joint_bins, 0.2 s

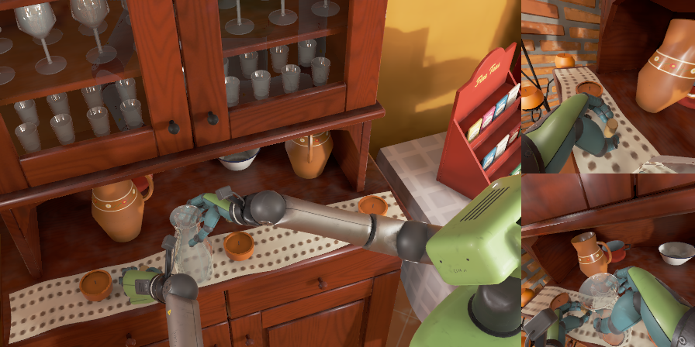R joints 54 0 -49 74 15 -57 91, 703 134 156, 26 71 -65, 94 -34 0, 64, tips 15 7 125, 21 86 125, 4 86 125, -12 87 122, -27 86 109. L joints 44 30 -46 76 7 -53 113, 754 246 31, 59 -40 -70, -57 -82 0, 33, tips 15 -23 124, 24 -71 125, 6 -70 126, -10 -40 66, -21 -39 60. Camera -146 556 1249, 57 -42 -71, -62 -78 -4

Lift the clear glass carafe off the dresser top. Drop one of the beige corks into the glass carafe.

128 128 128 128 128 128 128 103 128 133 128 128 122 128 128 122 128 128 122 128 128 122 128 128 128 128 128 128 128 128 32 128 123 128 128 133 128 128 133 127 128 128 128 128 128 128
